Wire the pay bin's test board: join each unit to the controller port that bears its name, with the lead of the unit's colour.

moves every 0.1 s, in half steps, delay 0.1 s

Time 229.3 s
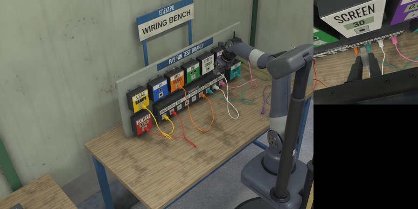C536 R561762683469587538577500564017e614697584

R482504522
hold
hold
R501498498
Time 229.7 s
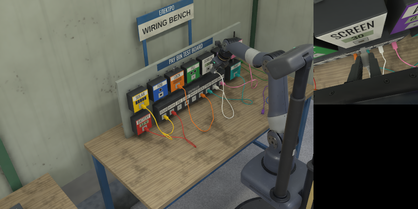C536 R559763686469587539578499563017e613698587

hold
R498500506
R491502514500496500500
R487502515
R489502514
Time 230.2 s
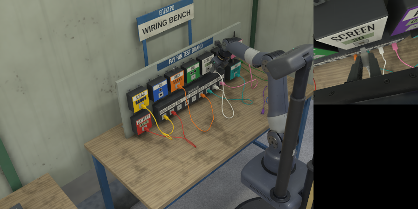C536 R557763688468587538576499564017e611699590

R490498512502500501500
R490498512
R489496514
R487496515503500503500
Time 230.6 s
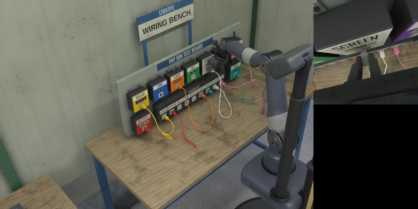C536 R555763690468587538576500565017e610700592

R485496519505500504500
R481496523506500505500
R483496520
hold
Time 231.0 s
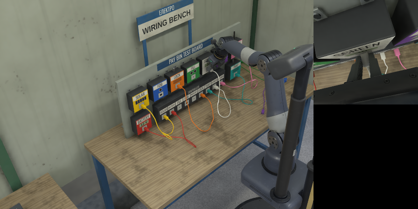C536 R554763691469587537576500565017e609701595

R489498514
R496498505506500502500
R500498500
R500498500503500503500
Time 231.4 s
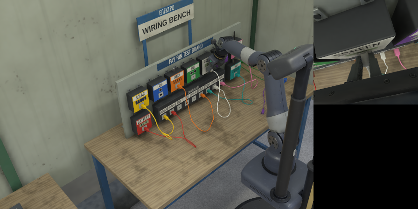C536 R554763691469587538576500564017e609701594

hold
hold
R499498502502500501514
hold
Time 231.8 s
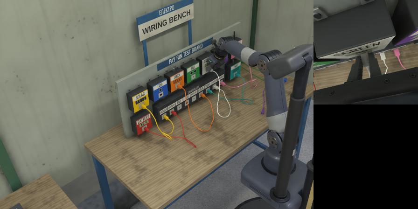C536 R554763691469587538576499564019e609701593

R500498500
hold
R507490495
R512478489
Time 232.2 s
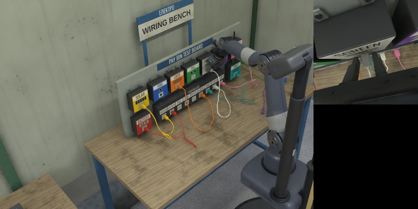C536 R554763691468587539576499564031e610700593

R524466473500496500500
R545458452500490500500
R563464436500484500500
R573482430500476500500
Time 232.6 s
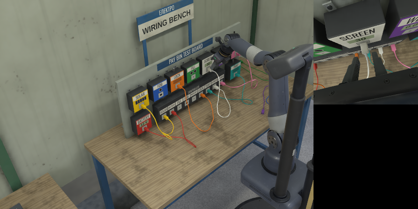C536 R561756684466586537573499568031e613698586

R573500433500470500500
R567510444498464499500
R559518453498462499500
R552522462498462499500
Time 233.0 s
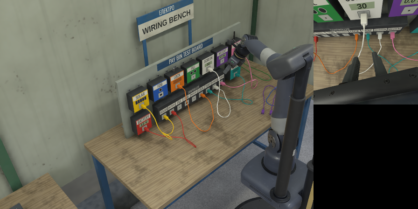C536 R576756670458586528555499584031e621695573

R548524467500462500500
R544526472500464500500
R542528475501462498500
R540530476500462497500
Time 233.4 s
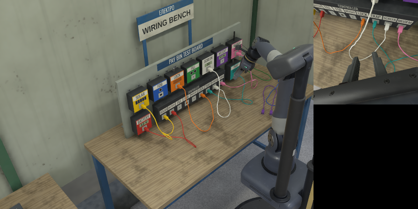C536 R587762662451586514525499597031e623695571

R538532479498462499500
R537532481500462500500
R537532481500462500500
R535532482498462499500
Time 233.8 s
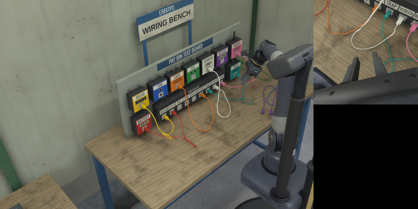C536 R594768658449586501501499600031e624695575

R536534485500462497500
R534534487501464498500
R536534485500464500500
R534534487500462500500
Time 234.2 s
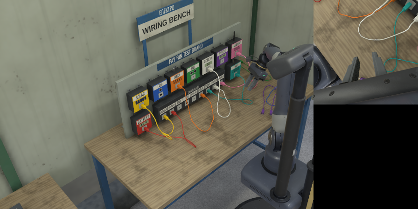C536 R601776654452587487473499596031e625696581

R533534488500462500500
R532534490500462500500
R532536490501462498500
R532536490501462498500
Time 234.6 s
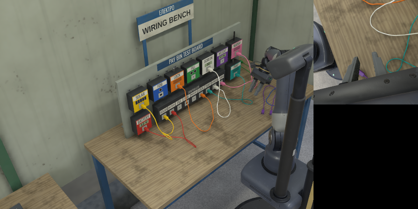C536 R609784651458586472443499582031e627699591

R532536490498464499500
R532536493498464499500
R532536493501464498500
R532536493501462498500
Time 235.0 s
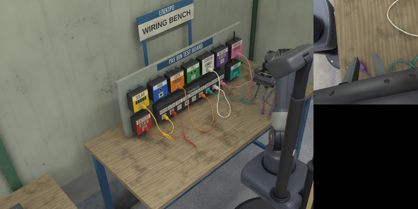C536 R616792650467586462425500566031e627701596

R531536494500462500500
R529536496500464500500
R525530495500470500500
R517520496500478500500
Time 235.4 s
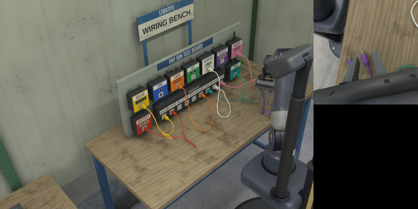C536 R622800648478586455410499543031e628703603

R510512498501488498500
hold
hold
R500498500500500500500
hold
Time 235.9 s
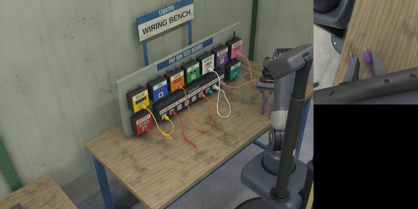C536 R624802648482587453406500535031e628704605

R500506497500498500500
R498518496500496500500
R498532496500494500500
R498544493500492500500
R498542493500494500500
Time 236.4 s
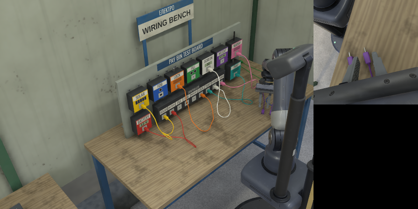C536 R624807647484587453405500532031e628706608

R500530497
R501516498
hold
R500504500
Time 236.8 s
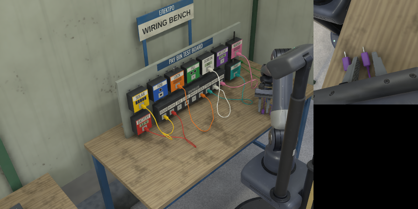C536 R623812647485586452405500530031e628707610

hold
hold
R500504500502500501469
hold
hold
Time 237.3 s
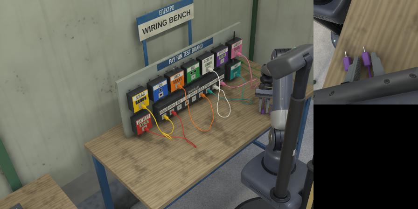C536 R624812646485586452405500530022e628707610

hold
hold
hold
R497494497
R497478497
